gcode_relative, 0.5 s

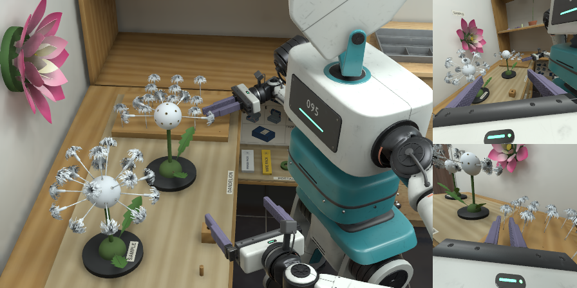R 144 -593 852, 99 0 -14, -1 -100 -2, 23. L 360 79 1064, -1 -98 -17, -100 1 0, 128. Base. Camera 781 881 1924, -33 -73 -60, -91 41 1

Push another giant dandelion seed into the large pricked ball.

T1 G91 G1 X44.5 Y-2.0 Z-17.9 A-1.0 B0.3 C-1.1 S22.8
